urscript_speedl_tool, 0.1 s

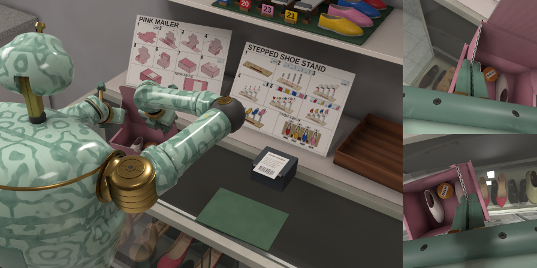R -99 947 1294, 19 88 43, 88 4 -47, 2. L -259 946 1351, 22 63 74, 97 -5 -25, 2. Base. Camera 1105, 1 60 80, 100 -2 0

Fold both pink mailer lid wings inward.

speedl(in_tool([-0.091, 0.015, 0.040, 0.11, 0.87, -0.22]), a=5) # right
rq_move(255) # right
speedl(in_tool([-0.103, -0.021, 0.002, -0.23, 0.86, 0.15]), a=5) # left
rq_move(255) # left
set_base([0.000, 0.000, 0.00])
